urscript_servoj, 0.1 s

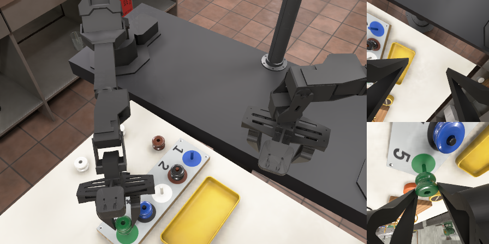R joints 42 43 53 -1 54 1, 543 -35 83, 38 33 -86, -66 75 0, 34. L joints 53 5 86 -1 92 63, 285 171 198, -2 4 -100, -17 98 5, 66. Camera 682 208 768, -51 -33 -80, -55 84 0
servoj([0.7362, 0.7521, 0.9173, -0.0104, 0.9437, 0.0150]) # right
rq_move(125) # right
servoj([0.9310, 0.0796, 1.5000, -0.0092, 1.6082, 1.0982]) # left
rq_move(0) # left

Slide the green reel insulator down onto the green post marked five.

servoj([0.7383, 0.7527, 0.9361, -0.0126, 0.9205, 0.0158]) # right
rq_move(164) # right
